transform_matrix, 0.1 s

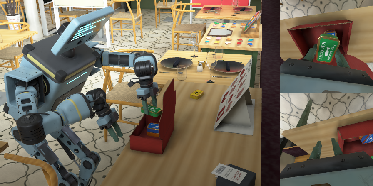R 509 -188 883, 44 6 -89, -13 99 0, 34. L 573 28 930, 17 -3 -99, 21 98 1, 57. Base. Camera 1196 -1307 1692, -41 81 -42, 90 44 -4
right matrix: -0.887 -0.130 0.443 0.509 -0.118 0.991 0.056 -0.188 -0.447 -0.002 -0.895 0.883; gripper: 0.034
left matrix: -0.964 0.210 0.165 0.573 0.208 0.978 -0.029 0.028 -0.167 0.006 -0.986 0.930; gripper: 0.057
base: 0.000 0.000 0.000

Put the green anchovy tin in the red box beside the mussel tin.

right matrix: -0.887 -0.131 0.444 0.508 -0.118 0.991 0.057 -0.188 -0.447 -0.002 -0.894 0.883
left matrix: -0.984 -0.046 0.175 0.591 -0.045 0.999 0.008 -0.020 -0.175 0.000 -0.985 0.911; gripper: 0.051
